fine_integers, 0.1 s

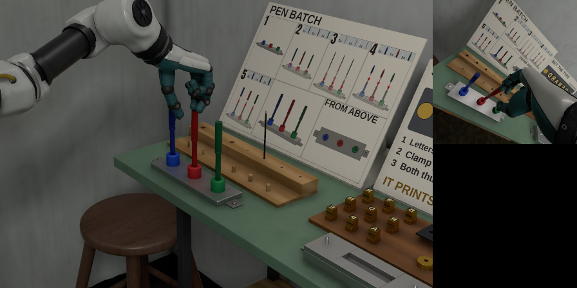R 449 -412 158, 10 -5 -99, 95 -28 11, 22, tips 15 28 125, 24 66 126, 7 66 125, -10 40 66, -22 40 59. Base. Camera -444 -1088 579, 75 52 -40, 57 -82 0
44892,-41238,15850,24282,18221,777,2244,1507,2830,12453,2350,6574,12551,654,6574,12514,-973,4017,6630,-2174,3954,5903,0,0,0

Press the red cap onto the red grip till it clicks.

45554,-41112,16102,24304,18236,690,2295,1517,2774,12457,2364,6660,12591,657,6616,12518,-974,4017,6636,-2158,3955,5914,7,2,2
